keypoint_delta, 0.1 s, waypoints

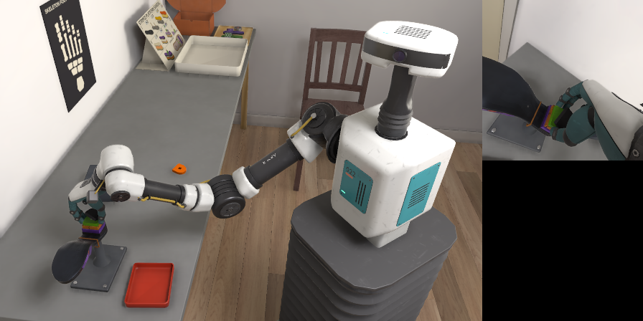R -392 800 787, 0 100 0, -98 0 19, 36, tips 15 16 124, 24 67 126, 6 67 125, -9 40 58, -21 40 53. Base. Camera 979, 1 60 80, 100 -2 0

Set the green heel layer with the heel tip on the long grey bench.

R500493500487500503515500497t501509498i499494498m500496499r500500499l500501499 B500500500
